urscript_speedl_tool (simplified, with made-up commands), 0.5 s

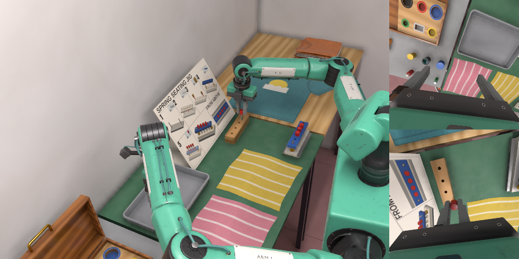R 127 1064 1456, 0 100 0, 88 0 -47, 17. L -158 941 907, 0 100 0, 34 0 94, 110. Base. Camera 1200, -4 62 78, 100 6 0

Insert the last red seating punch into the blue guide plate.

right: speedl(in_tool([0.000, 0.236, -0.003, 0.00, 0.00, 0.00]), a=5)
right: rq_move(224)
left: speedl(in_tool([0.000, 0.000, 0.000, 0.00, 0.00, 0.00]), a=5)
left: rq_move(0)
set_base([0.000, 0.000, 0.000])
